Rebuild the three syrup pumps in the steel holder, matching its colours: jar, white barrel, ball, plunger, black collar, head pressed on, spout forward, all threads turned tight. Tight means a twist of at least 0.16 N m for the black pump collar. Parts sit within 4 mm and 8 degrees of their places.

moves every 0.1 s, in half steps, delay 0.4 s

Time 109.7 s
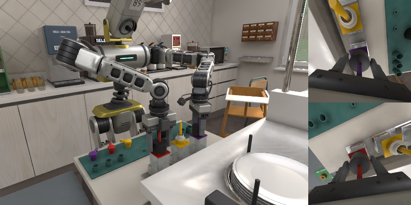C517 R502587405500600500579500562065e435505407 L543588437500600500465500593064e565521505

R500500500500400500500 L500500500500392500500
R500500500500402500500 L500500500500394500500
R500500500500402500500 L500500500500394500500e500498500
R500500500500400500500 L500500500500394500500
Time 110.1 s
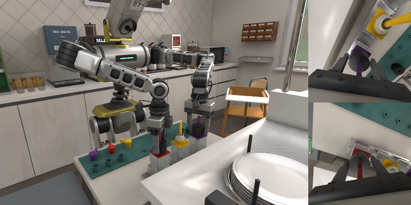C517 R502588405500600500517500599065e434507407 L543588437500600500408500540064e565521505

R500500500500400500500 L498500499500394500500
R500500500500400500500e496502499 L500500500502392501500
R500500500500402500500 L500500500500392500500
R500500500500402500500 L500500500500392500500e500500500
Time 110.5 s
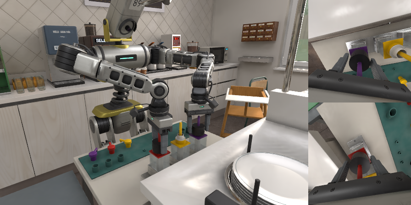C517 R502587405500600500446500584065e434508406 L543588437500600500407500463064e565521505

R500500500500400500500 L500500500499394502500
R500500500500400500500 L500500500500394500500
R500500500500404500500 L499500502500396500500
R500500500500418500500 L500500500500410500500e500500500
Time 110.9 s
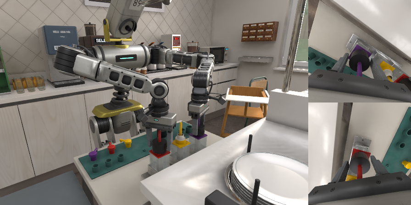C517 R502587405500600500403500526065e433509406 L543588437500600500462500407064e565522505

R500500500500436500500 L501500498500430500500
R500500500500464500500 L501500498500460500500
L499500502500486500500
hold
